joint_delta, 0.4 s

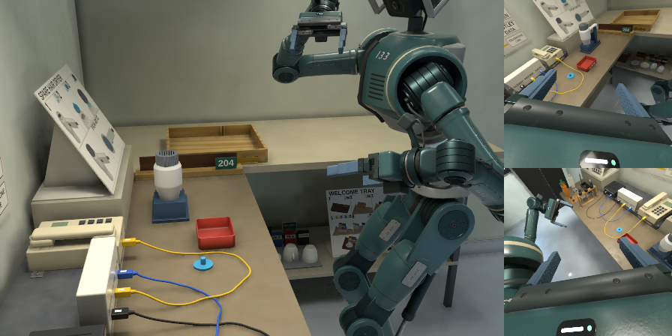R joints 81 9 -39 125 -100 88 33, 295 89 448, 16 82 -54, 97 -23 -5, 110. L joints -36 35 76 112 120 -91 99, 254 472 252, 72 -60 -36, -70 -60 -39, 110. Torso joints 404. Base. Camera 427 1440 623, 2 -94 -34, -100 -2 0

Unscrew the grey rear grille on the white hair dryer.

R501499500499500500500500 L500501500499500500500500 B521527549
